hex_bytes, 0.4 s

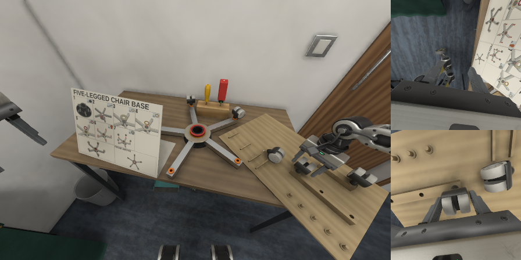R 429 468 253, -5 100 -3, -53 0 85, 64. L -362 223 151, 1 100 -1, 40 0 91, 62. Base. Head 0 46. Camera 529, 0 72 69, 100 0 0

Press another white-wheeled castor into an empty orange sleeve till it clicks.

8008037D780C8057FFA438008008008008008006F5800800800800800
